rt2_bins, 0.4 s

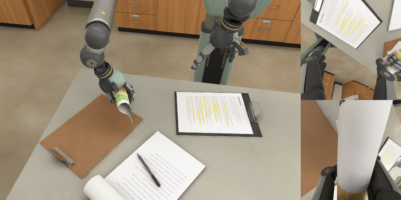R 580 -393 77, -13 36 -92, -58 73 37, 0, tips 0 -4 142, 23 4 144, 0 12 147, -23 3 144. L 479 -92 229, -12 -19 -97, 64 -76 7, 126, tips 0 76 145, 23 -74 147, 0 -74 147, -23 -74 147. Camera 1222 -184 781, -68 -12 -73, -17 99 0

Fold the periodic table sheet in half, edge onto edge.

0 96 162 128 158 151 89 255 128 128 128 128 128 128 128 128 128 128 128 128 126 107 97 118 142 182 0 128 128 128 128 128 128 128 128 128 128 128 128
